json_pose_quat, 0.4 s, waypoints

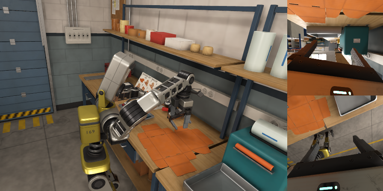R 323 -335 431, 0 0 -100, 0 -100 0, 110. L 573 -47 175, 17 -89 -43, 97 9 21, 110. Base. Camera -143 -991 890, 35 84 -41, 93 -36 7
{"right": {"position": [0.323, -0.335, 0.431], "rotation": [0.000, 1.000, 0.000, 0.000], "gripper": 0.110}, "left": {"position": [0.573, -0.047, 0.175], "rotation": [0.450, 0.608, 0.586, -0.291], "gripper": 0.110}, "base": [0.000, 0.000, 0.000]}

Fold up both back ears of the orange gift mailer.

{"right": {"position": [0.323, -0.335, 0.432]}, "left": {"position": [0.563, 0.020, 0.119], "rotation": [0.333, 0.854, 0.384, -0.112]}}
